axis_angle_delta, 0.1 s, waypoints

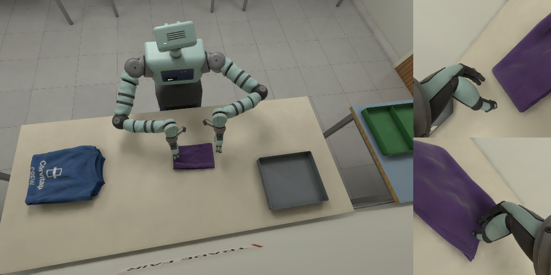R 540 -61 16, 0 0 -100, 100 0 0, 15, tips 13 26 104, 17 54 105, 4 54 105. L 547 176 88, 0 0 -100, -100 0 0, 51, tips 13 -7 105, 18 -71 106, 3 -72 105. Base. Camera 955 -18 1202, -39 12 -92, 15 99 6

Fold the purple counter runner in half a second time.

right position: 0.0 0.0 0.4; rotation: 0.15 0.99 -0.07 0.1; gripper: 2.3; thumb: 0.0 -0.6 0.0; index: 0.0 0.4 0.0; middle: 0.0 0.4 0.0
left position: 0.1 0.0 0.0; rotation: 0.17 0.02 -0.99 0.9; gripper: 5.1; thumb: 0.0 -0.2 0.0; index: 0.0 0.1 0.0; middle: 0.0 0.0 0.0
base: 0.0 -0.1 0.0
